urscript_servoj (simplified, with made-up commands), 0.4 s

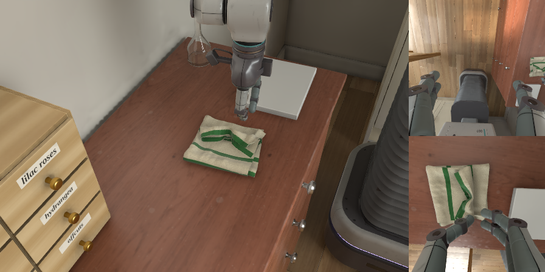R joints -33 90 50 107 -90 92 9, 475 -460 81, 0 -1 -100, -99 -14 0, 11, tips 0 -13 145, 12 15 146, -12 14 146. L joints 154 6 -109 78 140 -92 154, 564 -35 358, 0 0 -100, 0 -100 0, 126, tips 0 75 145, 12 -74 147, -12 -74 147. Torso joints 152. Camera 1054 -234 634, -61 -35 -71, -45 89 -4
right: servoj([-0.5820, 1.5755, 0.8740, 1.8688, -1.5678, 1.6082, 0.1587])
right: rq_move(233)
right: set_thumb([0.000, -0.013, 0.145])
right: set_index([0.012, 0.015, 0.146])
right: set_middle([-0.012, 0.014, 0.146])
left: servoj([2.6952, 0.1040, -1.8947, 1.3544, 2.4509, -1.6072, 2.6900])
left: rq_move(0)
left: set_thumb([0.000, 0.075, 0.145])
left: set_index([0.012, -0.074, 0.147])
left: set_middle([-0.012, -0.074, 0.147])
set_torso([0.152])

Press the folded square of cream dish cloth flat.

right: servoj([-0.6437, 1.7563, 0.8177, 1.7288, -1.4688, 1.4905, 0.2004])
right: rq_move(226)
right: set_thumb([0.000, -0.016, 0.145])
right: set_index([0.012, 0.015, 0.147])
right: set_middle([-0.012, 0.015, 0.146])
left: servoj([2.6933, 0.1037, -1.8952, 1.3523, 2.4503, -1.6076, 2.6885])
